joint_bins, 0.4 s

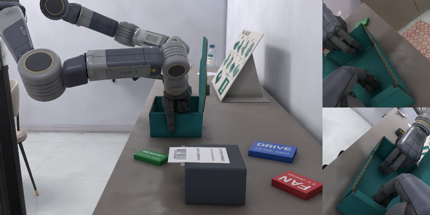R joints 38 58 -65 59 90 -83 -80, 536 -171 35, 1 5 -100, -1 100 5, 14, tips 14 27 125, 23 55 125, 6 57 124, -10 42 52, -21 41 53. L joints 21 68 -88 60 100 -59 -60, 531 12 17, 1 1 -100, -2 100 1, 68, tips 15 -6 125, 24 -89 125, 6 -89 125, -10 -40 66, -21 -39 59. Torso joints 623. Base. Camera 590 -1120 342, -8 96 -26, 100 8 -1

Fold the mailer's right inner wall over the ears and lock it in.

132 133 131 148 124 128 137 0 128 128 128 128 128 128 128 128 128 128 128 128 128 128 128 133 128 131 135 128 129 129 175 128 128 128 128 128 128 129 129 128 128 128 128 128 128 128 128 128 128 128
